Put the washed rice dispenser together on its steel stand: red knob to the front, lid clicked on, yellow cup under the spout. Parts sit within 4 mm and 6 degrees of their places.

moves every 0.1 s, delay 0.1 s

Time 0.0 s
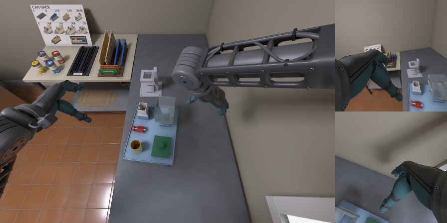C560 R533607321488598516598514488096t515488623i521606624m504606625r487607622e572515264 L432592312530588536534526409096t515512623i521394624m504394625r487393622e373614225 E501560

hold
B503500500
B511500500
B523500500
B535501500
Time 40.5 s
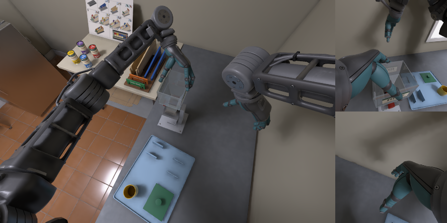C563 R565609300495598519587514452096t515488623i521606624m504606625r487607622e581517233 L508613335480581445407501536096t515511623i521396625m504398626r487398621e440590306 E522563

L500506500
L500506500
L500505500r501506501
L500505501
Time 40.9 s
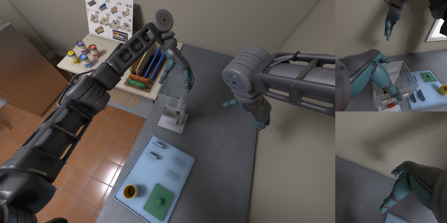C563 R565609300495598519587514452096t515488623i521606624m504606625r487607622e581517233 L508616334480581445407501536096t515511623i521396625m504399626r487399622e440591305 E522563

L500505501
L500506500
L499506500
L499505500
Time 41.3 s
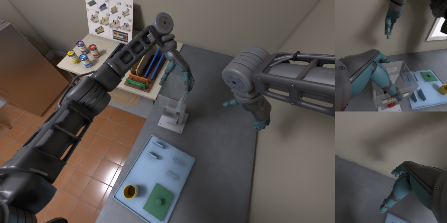C563 R565609300495598519587514452096t515488623i521606624m504606625r487607622e581517233 L508618334480581445407501536096t515511623i521396625m504399626r487398622e441592305 E522563

L500505501
L500506501
L500506500
L500504500
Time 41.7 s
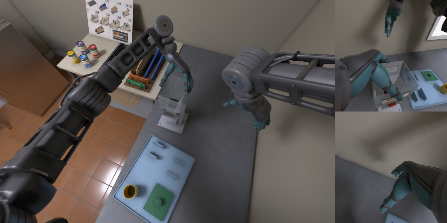C563 R565609300495598519587514452096t515488623i521606624m504606625r487607622e581517233 L508621335480581445407501536096t515511623i521396625m504399626r487398622e441593305 E522563

hold
hold
L500500500
hold
hold
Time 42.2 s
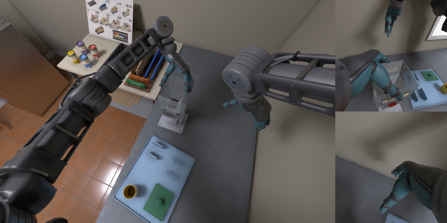C563 R565606304495598519587514452096t515488623i521606624m504606625r487607622e581514236 L509618339480581445407501536096t515511623i521396625m504399626r487399622e442590308 E522563

hold
hold
L500500500
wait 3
L500500500500500500500t499480504i499512503m500506501r501504501
L499502499t500496501i500503501m500501500r500501500
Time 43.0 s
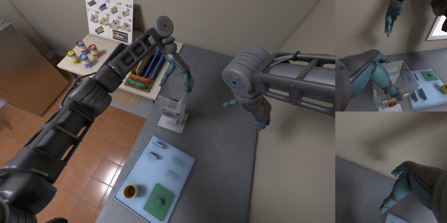C563 R565609300495598519587514452096t515488623i521606624m504606625r487607622e581517233 L508621335480581445407501536096t515511623i521396625m504399626r487399622e441593305 E522563

Lt500501499i500498499m500498500r500498500
L499502499t500504498i500496499m500496500r500497500
Lt500506497i500493496m500491497r500491497
Lt500511494i500488494m500488495r500488495
